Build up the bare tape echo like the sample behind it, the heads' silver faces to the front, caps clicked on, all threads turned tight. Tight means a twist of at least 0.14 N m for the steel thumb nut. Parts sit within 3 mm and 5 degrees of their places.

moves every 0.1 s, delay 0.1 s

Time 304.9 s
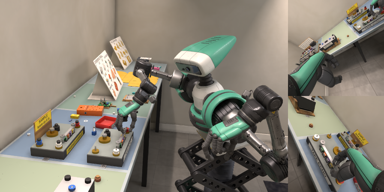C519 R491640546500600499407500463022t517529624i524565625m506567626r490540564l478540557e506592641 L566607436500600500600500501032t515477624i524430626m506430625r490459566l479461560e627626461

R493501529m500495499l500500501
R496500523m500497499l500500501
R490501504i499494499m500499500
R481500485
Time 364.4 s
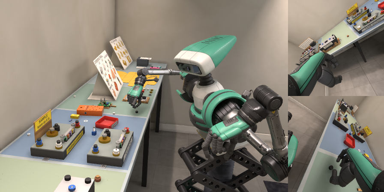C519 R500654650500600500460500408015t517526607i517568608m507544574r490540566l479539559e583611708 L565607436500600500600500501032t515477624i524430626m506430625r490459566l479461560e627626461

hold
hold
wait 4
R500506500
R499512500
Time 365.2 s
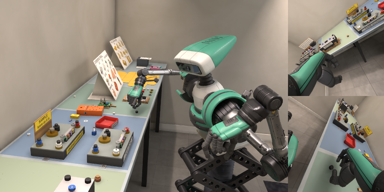C519 R500654650500600500460500408015t517526607i517568608m507544574r490540566l479539559e583611708 L566607436500600500600500501032t515477624i524430626m506430625r490459566l479461560e627626461

R499517500
R499518500
R500516500
R500513500
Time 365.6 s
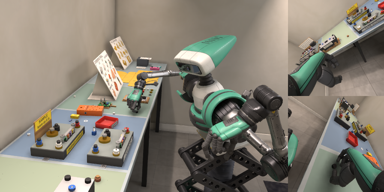C519 R499661649500600500460500408015t517526607i517568608m507544574r490540566l479539560e582610708 L566607436500600500600500501032t515477624i524430626m506430625r490459566l479461560e627626461

R501507500
hold
Ri500499500
Rt500502499i500496499m500500498r500500498l500501498
Rt500505498i501494498m500500497r500500497l501500497
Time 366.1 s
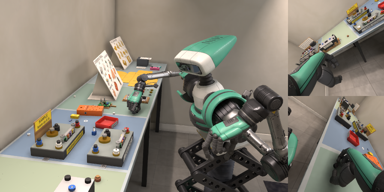C519 R499663649500600500460499408015t517526606i517568607m507544574r490540566l479539559e582610708 L566607436500600500600500501032t515477624i524430626m506430625r490459566l479461560e627626461

Rm500500497
Rt501504500i501496500m500500497r500500497l501501497
R500496500m500500497r500500497l501500498
R500486499t501502501i500498501m500500497l500500498
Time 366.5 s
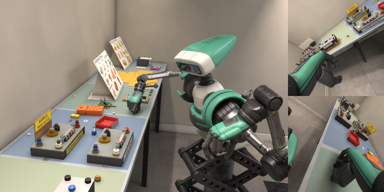C519 R499663649500600500460500408008t517530604i518562605m507544571r490540563l479539556e582610708 L566607436500600500600500501032t515477624i524430626m506430625r490459566l479461560e627626461

R499476496500501500500t500502500i500498500m500500497r500500497l500500498
R499469492500503500500t500503500i500497500m500500497l500500498
R499465484500504500500t500503499m500500497r500501497l500501498
R498463474500506500500t500503499i500496499m500500497l500501498
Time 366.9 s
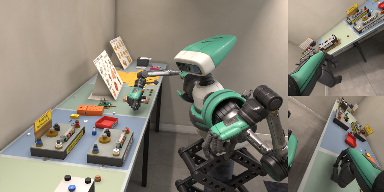C519 R499656648500600500458500409005t518532605i518560606m507544567r491540559l479540554e582610708 L566607436500600500600500501032t515477624i524430626m506430625r490459566l479461560e627626461

R496465461500508500500t500504499m500500497r499501498
R495469450500509500500i501496499m500501498r499501499l500501499
R495476440500510500500t500503499
R494483434499512500500t500501500i500498500m500501501r500501500
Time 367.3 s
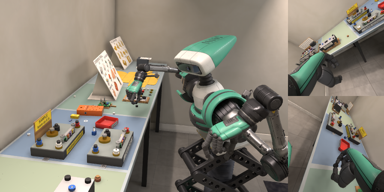C519 R498642634500600500450500414004t518533606i518560607m507544563r490541557l479541552e572608708 L566607436500600500600500501032t515477624i524430626m506430625r490459566l479461560e627626461

R494489430499513500500m500500503r500501502l500500501
R494493428499513500500i500497499r500500502l500499502e428490470
R494496427500513500500t500502499
R493498428500513500500i501496498l501500501
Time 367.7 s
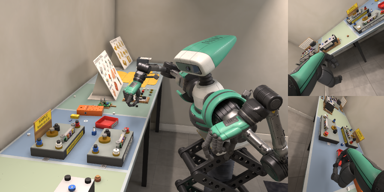C519 R495637607500600500436500423004t518533606i518560608m507545565r490542558l478541552e546605701 L566607436500600500600500501032t515477624i524430626m506430625r490459566l479461560e627626461

R494500428499512500500t500503498m500500499r500501499l501501499
R494501431499511501500i501495497m500500498r500501498e447486438
R495503437500509501500l500501498e458487440
R495506447500507501500t501504499i501495498m500500498r500501498e470491447
